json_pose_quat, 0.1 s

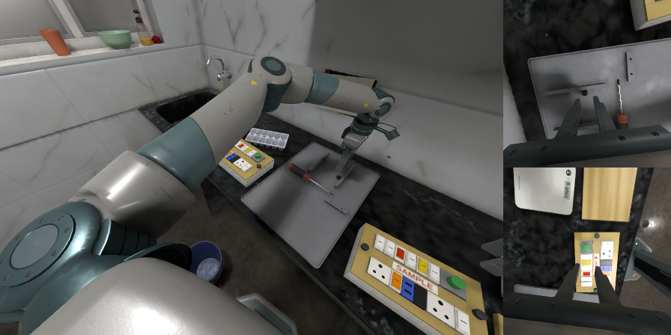R 466 -291 1035, 1 7 -100, -97 23 0, 37. L 721 4 913, -1 0 -100, -98 21 1, 31. Base. Camera 124 42 1388, 59 39 -71, 55 -84 0
{"right": {"position": [0.466, -0.291, 1.035], "rotation": [0.025, -0.621, 0.783, 0.022], "gripper": 0.037}, "left": {"position": [0.721, 0.004, 0.913], "rotation": [0.003, 0.627, -0.779, -0.004], "gripper": 0.031}, "base": [0.000, 0.000, 0.000]}

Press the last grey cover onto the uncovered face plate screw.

{"right": {"position": [0.466, -0.290, 1.035], "rotation": [0.025, -0.622, 0.783, 0.021]}, "left": {"position": [0.725, -0.001, 0.890], "rotation": [0.000, 0.627, -0.779, 0.001]}, "base": [0.000, 0.000, -0.001]}
